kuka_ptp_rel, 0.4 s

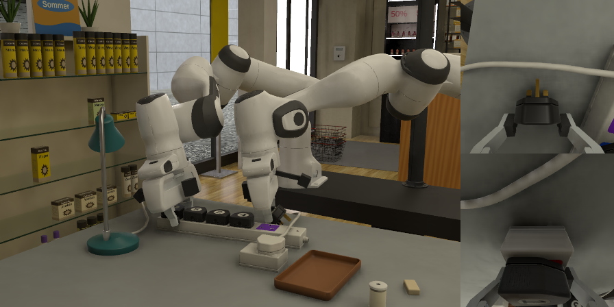R joints -27 72 57 67 -43 66 -82, 804 -244 32, -6 25 -97, -97 -24 0, 55. L joints 60 72 -47 52 40 79 -40, 662 -91 32, -8 16 -98, 90 43 0, 49. Camera 1700 544 402, -80 -58 -18, -59 81 0

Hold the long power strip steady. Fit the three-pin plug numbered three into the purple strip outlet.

R: GRIP(44.5)
L: PTP_REL {A1 3.21, A2 -4.29, A3 -2.61, A4 5.83, A5 -0.78, A6 -2.84, A7 5.26}
L: GRIP(39.5)
